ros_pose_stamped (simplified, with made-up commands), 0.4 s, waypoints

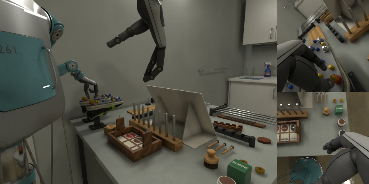R 412 -6 423, -72 23 -65, 69 19 -70, 96, tips 15 -12 123, 21 106 124, 4 106 125. L 57 532 217, 0 0 -100, -70 -72 0, 12, tips 15 -28 124, 15 -67 126, 6 -43 74. Base. Camera 482 -394 416, -13 97 -18, 99 13 -4
right_pose: {position: {x: 0.4124, y: -0.0059, z: 0.4235}, orientation: {x: -0.612, y: -0.673, z: 0.173, w: 0.378}}
right_gripper: {position: 0.0960}
right_thumb: {thumb_x: 0.0150, thumb_y: -0.0121, thumb_z: 0.1231}
right_index: {index_x: 0.0212, index_y: 0.1057, index_z: 0.1242}
right_middle: {middle_x: 0.0040, middle_y: 0.1063, middle_z: 0.1253}
left_pose: {position: {x: 0.0573, y: 0.5325, z: 0.2175}, orientation: {x: -0.927, y: 0.376, z: 0.000, w: 0.001}}
left_gripper: {position: 0.0119}
left_thumb: {thumb_x: 0.0154, thumb_y: -0.0280, thumb_z: 0.1242}
left_index: {index_x: 0.0149, index_y: -0.0667, index_z: 0.1258}
left_middle: {middle_x: 0.0062, middle_y: -0.0430, middle_z: 0.0738}
base: {forward: 0.0000, left: 0.0000, turn_left: 0.000}

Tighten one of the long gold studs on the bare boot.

right_pose: {position: {x: 0.4118, y: -0.0059, z: 0.4238}, orientation: {x: -0.612, y: -0.673, z: 0.173, w: 0.378}}
right_thumb: {thumb_x: 0.0150, thumb_y: -0.0120, thumb_z: 0.1231}
right_index: {index_x: 0.0212, index_y: 0.1056, index_z: 0.1243}
left_pose: {position: {x: 0.0570, y: 0.5345, z: 0.2055}, orientation: {x: -0.927, y: 0.375, z: -0.001, w: 0.001}}
left_gripper: {position: 0.0118}
left_thumb: {thumb_x: 0.0152, thumb_y: -0.0280, thumb_z: 0.1242}
left_index: {index_x: 0.0148, index_y: -0.0664, index_z: 0.1257}
left_middle: {middle_x: 0.0060, middle_y: -0.0432, middle_z: 0.0741}
base: {forward: -0.0004, left: -0.0002, turn_left: 0.000}
